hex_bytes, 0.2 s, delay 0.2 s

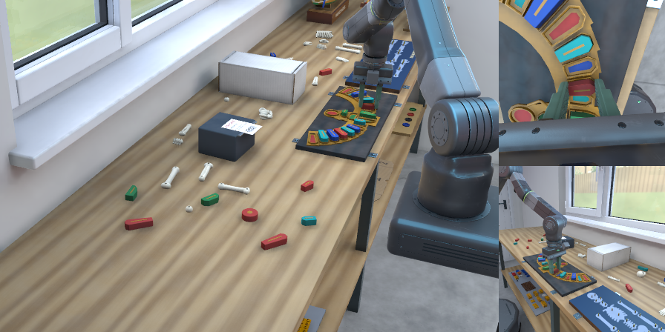R 383 794 1932, 0 100 1, 99 1 -15, 35. Base. Camera 833, 2 47 88, 100 -3 0

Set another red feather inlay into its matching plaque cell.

800800800800800800C18800800800
